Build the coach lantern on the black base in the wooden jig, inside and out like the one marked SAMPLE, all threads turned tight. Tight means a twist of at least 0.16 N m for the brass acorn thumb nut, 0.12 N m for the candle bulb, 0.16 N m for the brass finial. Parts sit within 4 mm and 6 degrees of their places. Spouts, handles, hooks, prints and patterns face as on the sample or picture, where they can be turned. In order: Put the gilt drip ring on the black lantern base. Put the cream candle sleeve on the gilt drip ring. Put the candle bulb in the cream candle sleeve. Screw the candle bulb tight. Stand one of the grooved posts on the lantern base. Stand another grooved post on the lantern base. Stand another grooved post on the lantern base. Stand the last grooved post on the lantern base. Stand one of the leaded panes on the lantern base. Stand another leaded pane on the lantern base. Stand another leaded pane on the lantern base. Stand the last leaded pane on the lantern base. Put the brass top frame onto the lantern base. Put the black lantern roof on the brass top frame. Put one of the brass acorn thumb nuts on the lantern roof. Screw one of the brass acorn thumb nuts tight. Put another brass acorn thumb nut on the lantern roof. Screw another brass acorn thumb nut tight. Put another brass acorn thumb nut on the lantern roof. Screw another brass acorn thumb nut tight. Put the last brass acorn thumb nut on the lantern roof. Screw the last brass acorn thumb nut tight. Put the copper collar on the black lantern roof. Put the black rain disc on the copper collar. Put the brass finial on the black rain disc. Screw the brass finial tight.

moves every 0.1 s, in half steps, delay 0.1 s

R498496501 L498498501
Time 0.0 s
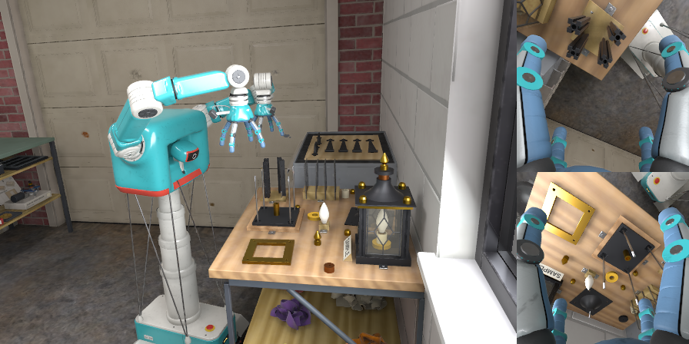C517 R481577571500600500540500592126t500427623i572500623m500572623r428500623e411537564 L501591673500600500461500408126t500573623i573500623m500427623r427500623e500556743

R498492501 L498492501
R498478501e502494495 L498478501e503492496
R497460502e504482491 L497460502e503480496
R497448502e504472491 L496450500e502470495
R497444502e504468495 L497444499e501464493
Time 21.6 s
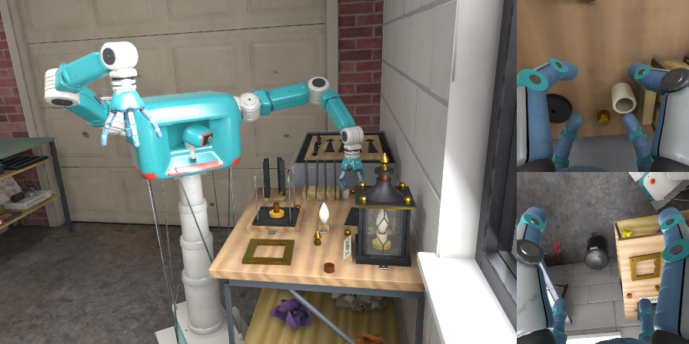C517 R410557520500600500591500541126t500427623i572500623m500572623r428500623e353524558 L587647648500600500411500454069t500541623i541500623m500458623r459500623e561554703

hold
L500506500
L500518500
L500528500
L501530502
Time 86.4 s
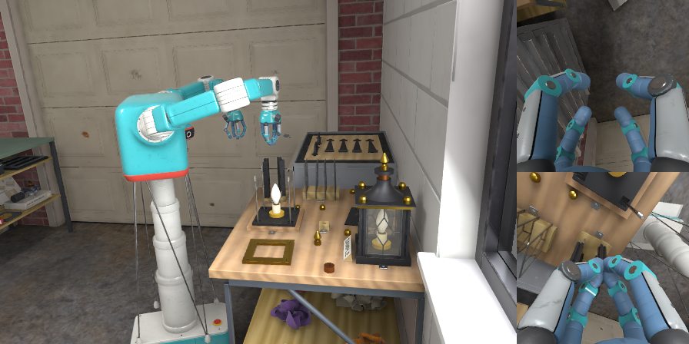C517 R507593636500600500412500548000t500493624i507500624m500507624r493500624e476538571 L466607741500600500405500468041t500527623i526500623m500473623r473500623e429550803

R493514520500508500500t500493499i505500499m500505499r495500499
R488528537500512500500t500487499i513500499m500513499r487500499
R484540552500514500500t500486500i514500500m500514500r486500500
R483550561500516500500t500491500r489500500
R481554565502518499500t500496500
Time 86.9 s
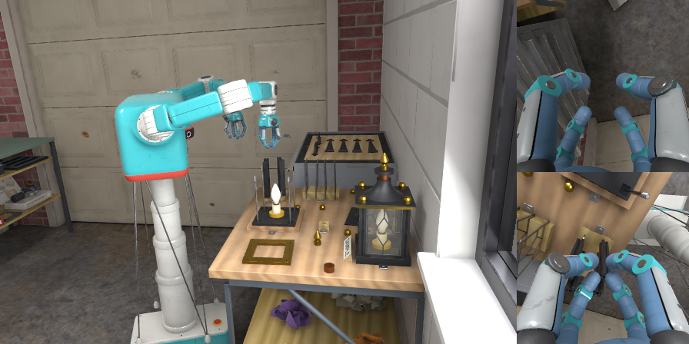C517 R505599643500600500416500554020t500482623i516500623m500516623r484500623e479540577 L466607741500600500405500468041t500527623i526500623m500473623r473500623e429550803

R480552563502518499500i502500500
R482546559500516500500
R487534545500514500500
R489522528500512500500
R495510514
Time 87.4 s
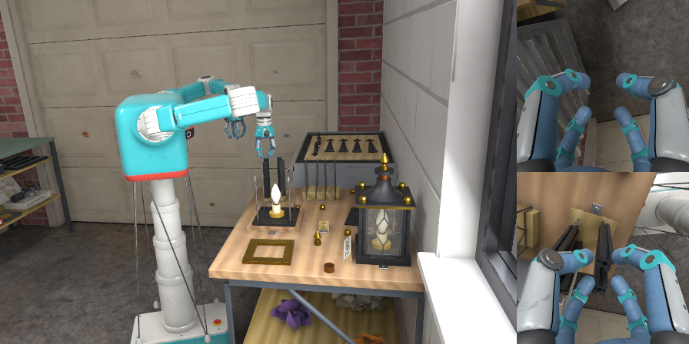C517 R501612659500600499425500566030t500479623i521500623m500522623r478500623e485546590 L466607741500600500405500468041t500527623i526500623m500473623r473500623e429550803

hold
hold
hold
R497510500
R496522498
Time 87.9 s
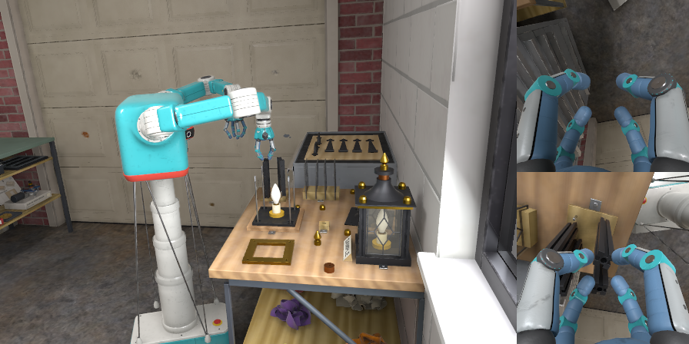C517 R501614661500600500427500569030t500479623i521500623m500522623r478500623e485547592 L466607741500600500405500468041t500527623i526500623m500473623r473500623e429550803

R496530498500502500500
R499530498
R499524498
R499516498
hold
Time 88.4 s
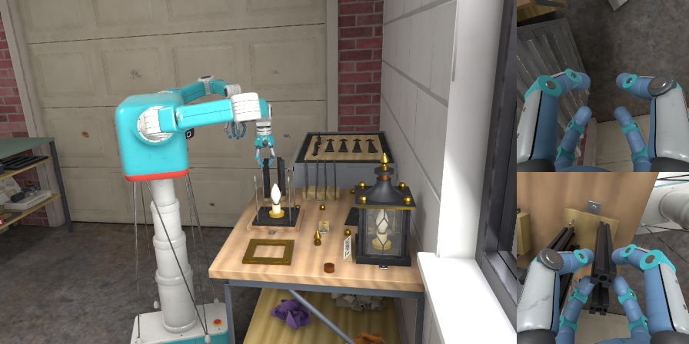C517 R501622661500600500428500569030t500479623i521500623m500522623r478500623e486551592 L466607741500600500405500468041t500527623i526500623m500473623r473500623e429550803

R498500501
hold
hold
Rt500504500i496500500m500495500r504500500
Rt500505500i495500500m500494500r505500500
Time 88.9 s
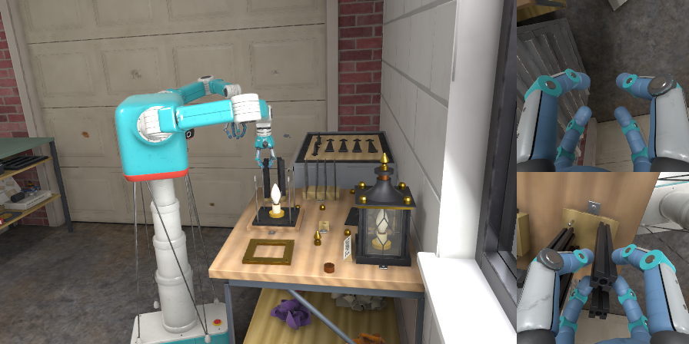C517 R501622661500600500428500569030t500479623i521500623m500522623r478500623e486552592 L466607741500600500405500468041t500527623i526500623m500473623r473500623e429550803

Rt500505500
Rt500505500i495500500m500494500r505500500
Rt500505500i495500500m500499499r505500500
Rt500501500i499500500m500497499r501500500
Rt500509495i487500493m500485492r513500493
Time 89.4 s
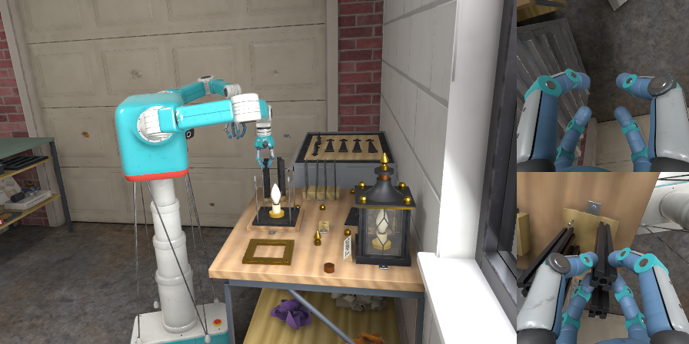C517 R501622661500600500428500569020t500484624i517500624m500517624r483500624e486552592 L466607741500600500405500468041t500527623i526500623m500473623r473500623e429550803

Rt500516489i476500484m500474484r524500484
Rt500522485i470500478m500468477r530500478
Rt500520487i471500480
Rm500470479r528500481
hold
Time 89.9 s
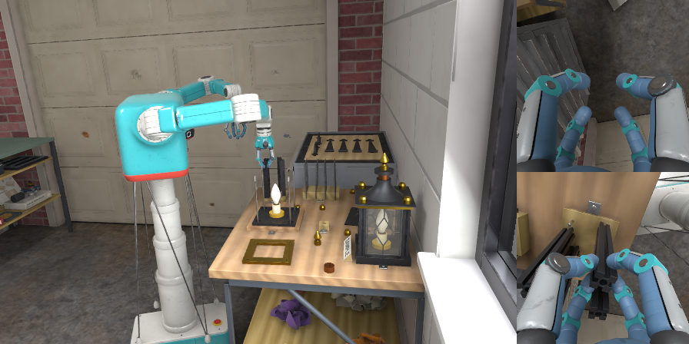C517 R501623661500600500427500569016t500486622i514500622m500515623r485500622e486552593 L466607741500600500405500468041t500527623i526500623m500473623r473500623e429550803

Rr528500480
hold
hold
R497480500
R497462500
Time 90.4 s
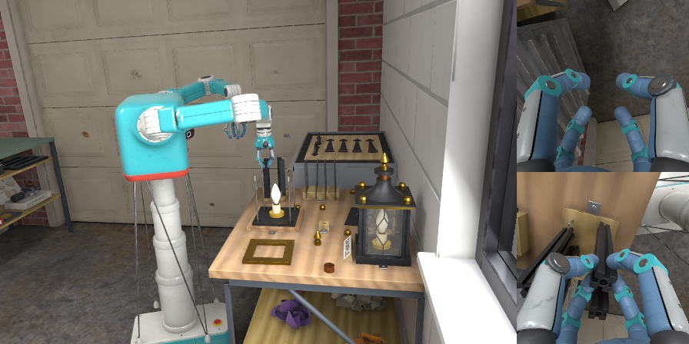C517 R501623661500600500427500569016t500486622i514500622m500515623r485500622e486552592 L466607741500600500405500468041t500527623i526500623m500473623r473500623e429550803

R499444498
R499430496
R500412487502500499500
R505432474500498500500t500510494i480500486m500480486r520500486
R510450457500496500500
